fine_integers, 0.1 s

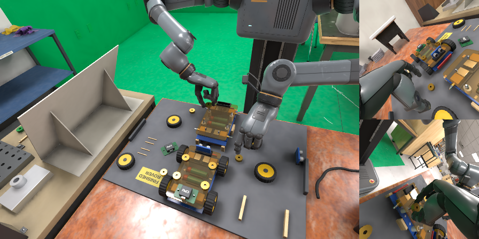R 469 -102 103, 22 21 -95, -42 90 10, 11, tips 17 26 124, 25 61 125, 6 45 65, -13 42 58. L 578 83 91, 2 -1 -100, -100 9 -2, 46, tips 17 -5 124, 27 -89 125, 6 -44 75, -13 -41 66. Camera 992 161 595, -56 -45 -69, -53 84 -12
46876,-10152,10290,-6009,28057,2352,1066,1695,2569,12358,2477,6112,12490,560,4457,6544,-1344,4188,5802,57839,8293,9097,-21202,23112,-305,4553,1710,-458,12376,2742,-8923,12525,560,-4399,7525,-1314,-4060,6639

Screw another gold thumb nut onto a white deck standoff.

46871,-10169,10299,-6012,28056,2360,0,1712,3256,12166,2472,5455,12287,560,4456,6504,-1344,4191,5889,59309,8432,7480,-23125,20987,-496,3082,1710,-1558,12376,2642,-7823,12525,560,-4331,7450,-1293,-4062,6627
